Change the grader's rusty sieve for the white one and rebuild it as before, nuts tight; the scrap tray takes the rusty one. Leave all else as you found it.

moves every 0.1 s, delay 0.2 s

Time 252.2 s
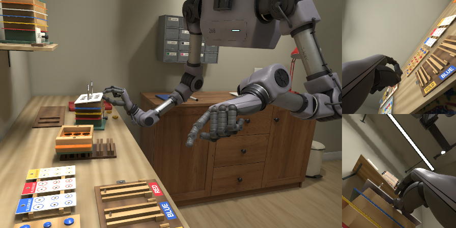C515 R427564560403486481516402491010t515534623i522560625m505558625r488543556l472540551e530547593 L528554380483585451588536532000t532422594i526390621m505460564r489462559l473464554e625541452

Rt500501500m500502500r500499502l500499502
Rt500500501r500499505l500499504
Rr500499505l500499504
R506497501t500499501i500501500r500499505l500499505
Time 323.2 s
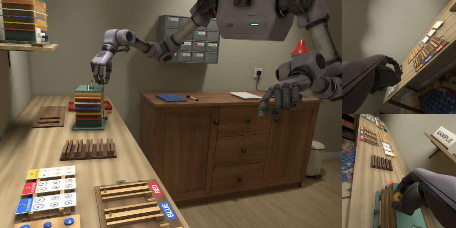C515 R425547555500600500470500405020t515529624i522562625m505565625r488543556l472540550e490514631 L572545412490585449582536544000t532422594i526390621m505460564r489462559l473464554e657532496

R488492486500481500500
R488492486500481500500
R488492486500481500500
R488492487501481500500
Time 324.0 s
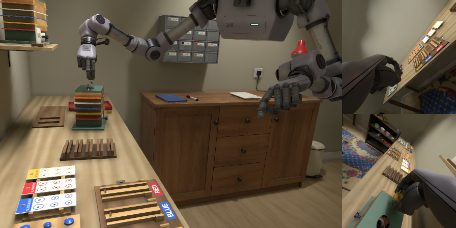C515 R414540543500600500529500404020t515529624i522562625m505565625r488543556l472540550e476509599 L572545412490585449582536544000t532422594i526390621m505460564r489462559l473464554e657532496

R499511498
hold
hold
hold
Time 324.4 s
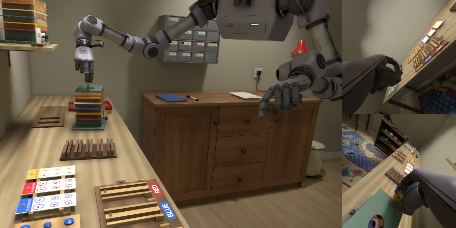C515 R413544542499600500534500406020t515529624i522562625m505565625r488543556l472540550e475509594 L572545412490585449582536544000t532422594i526390621m505460564r489462559l473464554e657532496

R500502500
R501503501500500499500
R501503501
R500503501
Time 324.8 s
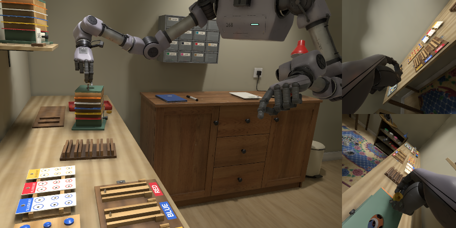C515 R413544542500600500534500406020t515529624i522562625m505565625r488543556l472540550e475509594 L572545412490585449582536544000t532422594i526390621m505460564r489462559l473464554e657532496

R500504500
R500504500
R500503500
hold
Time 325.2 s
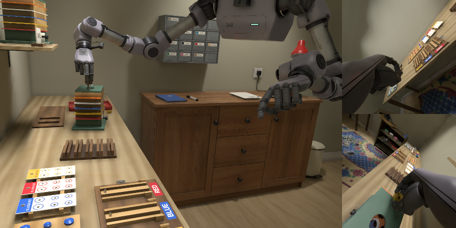C515 R413546542500600500534500406020t515529624i522562625m505565625r488543556l472540550e475509594 L572545412490585449582536544000t532422594i526390621m505460564r489462559l473464554e657532496

R500500500
hold
R500500500
R499504500
R499509500
R499511500
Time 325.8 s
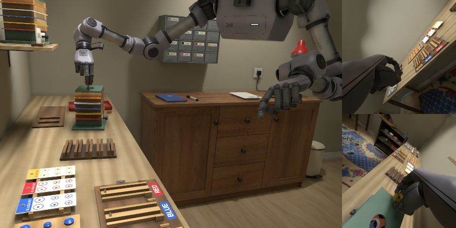C515 R413547542500600500534500406020t515529624i522562625m505565625r488543556l472540550e476509593 L572545412490585449582536544000t532422594i526390621m505460564r489462559l473464554e657532496

R499511500
hold
R500502500
hold
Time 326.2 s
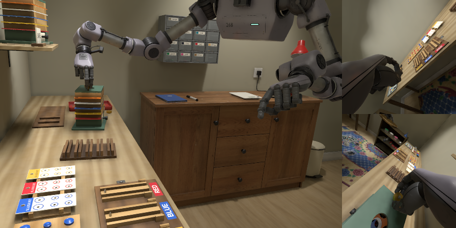C515 R413551542500600500534500406020t515529624i522562625m505565625r488543556l472540550e476510592 L572545412490585449582536544000t532422594i526390621m505460564r489462559l473464554e657532496

hold
R499500500501522501500
R499500499501544501500
R499500500500552501500
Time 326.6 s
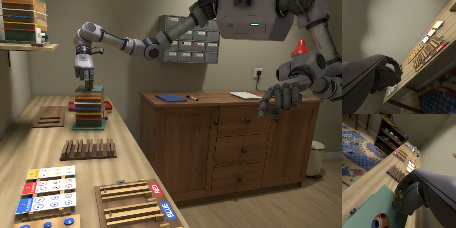C515 R413551542500600501521501402020t516529624i522563625m505565625r488543556l472540550e478512596 L572545411490585449582536544000t532422594i526390621m505460564r489462559l473464554e657532496

R498500499500554500500
R498500499500554501500
R498500499500554501500
R498500500500554501500
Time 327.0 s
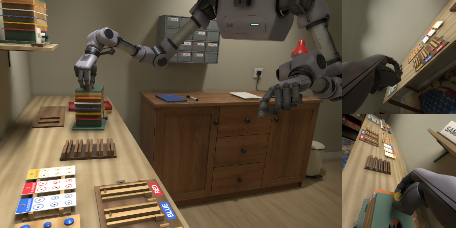C515 R413551541501600501455501411020t516529624i522562625m505565625r488543556l472540550e490524603 L572545412490585449582536544000t532422594i526390621m505460564r489462559l473464554e657532496

R498500500500553501500
R498500500501553501500
R498500500502553501500
R498500501502552501500
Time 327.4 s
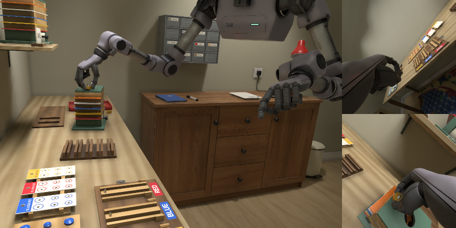C515 R413551541501600499404500471020t516529624i522562625m505565625r488543556l472540550e500531588 L572545412490585449582536544000t532422594i526390621m505460564r489462559l473464554e657532496

R499500501501554500500t501515495i500493498m500493497
R499500501501554500500t500505499i500498499m500497499
R499500501501548501500t500499500i500501500m500501500
R500499501501530501500
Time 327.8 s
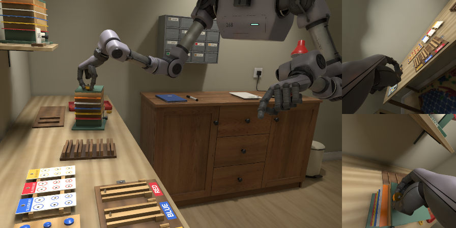C515 R412552541501600499413501549021t515528624i522562625m505565625r488543556l472540550e499525569 L572545411490585449582536544000t532422594i526390621m505460564r489462559l473464554e657532496

Rt500499500i500501500
Rm500500499
Rt500498500i500503500m500503500
Rt501497500i500503500
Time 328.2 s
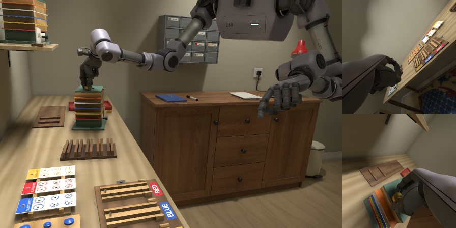C515 R412551541500600500436500577025t515526624i522565625m505567625r488543556l472540550e497521563 L572545412490585449582536544000t532422594i526390621m505460564r489462559l473464554e657532496

hold
R500501500t500499500i500503500m500501500r500499503l500499503
Rt499501500r500498506l500499504
Rr500497507l500499505
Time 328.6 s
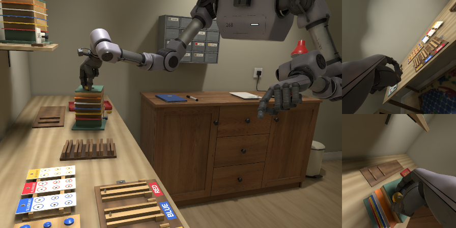C515 R412551541500600500436500577030t516523624i522567625m505569625r488543556l472540550e497521563 L572545412490585449582536544000t532422594i526390621m505460564r489462559l473464554e657532496

Rr500499506l500499505
Rr500500504l500499504
Rr500500503l500499503
R501500500500488500500l500499502
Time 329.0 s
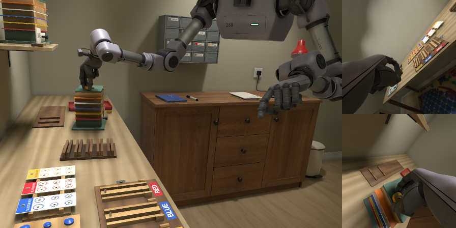C515 R412552541500600500436500577030t515524624i522569625m505570625r489540564l473539557e497521563 L572545412490585449582536544000t532422594i526390621m505460564r489462559l473464554e657532496

R501500499500466499500
R501501500500451499500
R501500501500445500500
R501500500499445500500
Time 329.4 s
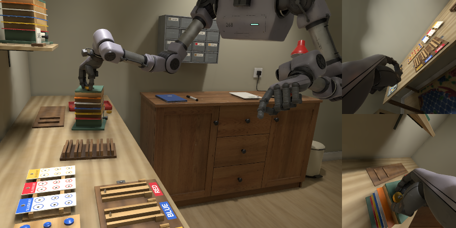C515 R412552541501600501409500543030t515524624i522569625m505570625r489540566l473538559e501527572 L572545412490585449582536544000t532422594i526390621m505460564r489462559l473464554e657532496

R501500500499444500500
R501499500499444500500
R501499501499444499500
R501499501499444499500
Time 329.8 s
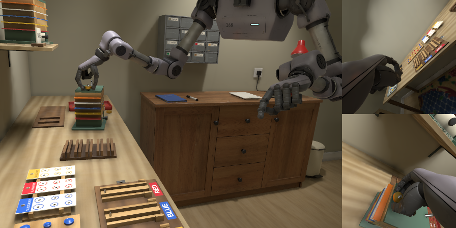C515 R413552541500600501404500472030t515524624i522569625m505570625r489540566l473538559e499530592 L572545412490586449582536544000t532422594i526390621m505460564r489462559l473464554e657532496

R501499501499445499500
R500499501498445499500
R499499501498446499500
R499498502499445499500t500503500i500496500m500497500
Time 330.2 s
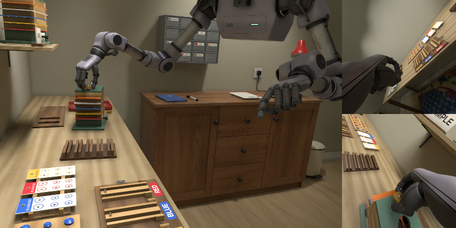C515 R413552541500600502465502406030t515524624i522569625m505570625r489540566l473538559e487521604 L572545412490585449582536544000t532422594i526390621m505460564r489462559l473464554e657532496

R499498501500446499500t500505500i500495500m500495500
R500498500499457498500i499495500
R501498499499480498500t500502500i500499500m500499500
Rt500508498i500496499m500498499r500500499
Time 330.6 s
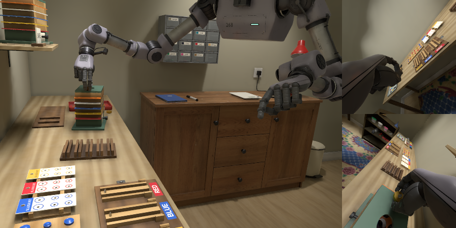C515 R413552542499600501534501406025t515526625i522566626m505567625r489540566l473538559e475509591 L572545412490585449582536544000t532422594i526390621m505460564r489462559l473464554e657532496

Rt501514496i500494498m500496498r500500497l500500497
R500500500501513500500t502515496i499493498m500494498
R500500499501534501500t502516496m500494498r500500497
R501501499500548501500t502513496m500495498r500500497l500500498
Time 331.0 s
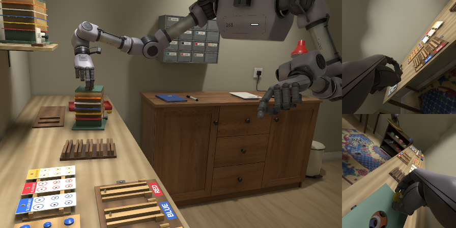C515 R413552542500600500540500408023t515527624i522565625m505566625r489540564l473538558e476509591 L572545412490585449582536544000t532422594i526390621m505460564r489462559l473464554e657532496

R500500499499552500500t502514496l500500498
R500500498499554500500t502516495i499492498m500494498r500500497l500500498
R500501498500555501500t502518494i499491497m500493497r500501497l500501498
R499500498500555501500t503519494m500492497l500501498
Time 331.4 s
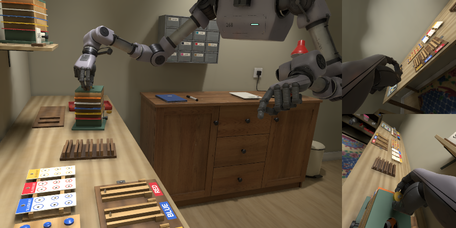C515 R413552542501600501471501404023t515528624i522565625m505566625r489540561l473538555e488521605 L572545412490586449582536544000t532422594i526390621m505460564r489462559l473464554e657532496

R499500498500555501500r500501498l500501498
R498500499501556501500r500501498l500501498
R498500499501555500500
R498500499501556500500
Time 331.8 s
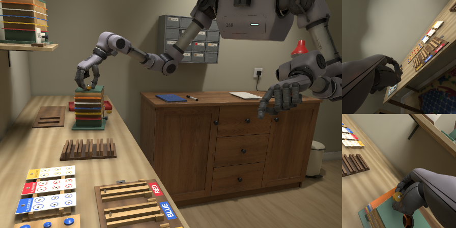C515 R413552541500600500410500456022t514528624i522565625m505566625r488541557l473539552e500530592 L572545412490585449582536544000t532422594i526390621m505460564r489462559l473464554e657532496

R498500500502555500500r500501499l500501499
R498500500502554500500t501510498i500496499m500496499r500501500
R498500501502555500500t500501500i500501500m500500501r500500501l500500501
R499499501502544500500t500499500m500501500r500499501l500499501
